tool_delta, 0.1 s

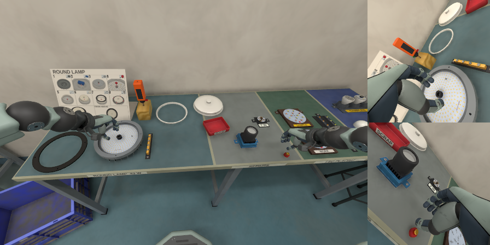R 450 516 352, -1 100 0, -7 0 100, 25, tips 13 21 104, 18 58 105, 3 60 105, -10 60 102. L -294 452 363, 2 100 1, -28 2 -96, 36, tips 12 -15 104, 20 -63 105, 5 -64 106, -8 -34 55. Base. Camera 1455, 0 73 68, 100 0 0

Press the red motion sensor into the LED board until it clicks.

R468493525499500501502t500498501i500500500m500500500r500500500 L501500500500500500499t500500500i500500500m500500500r500500500 B500500500
